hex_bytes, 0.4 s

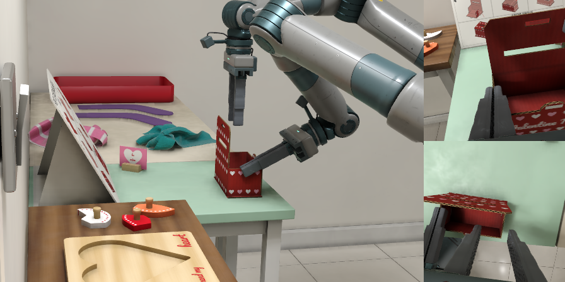R 73 372 1749, 0 100 0, -19 0 98, 45. L 100 470 1624, -87 48 -16, -18 -1 98, 2. Base. Camera 538, 1 24 97, 100 -3 0

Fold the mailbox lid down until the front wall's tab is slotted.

A4D61E7E0800800800A578017FD804800800800FFF800800800
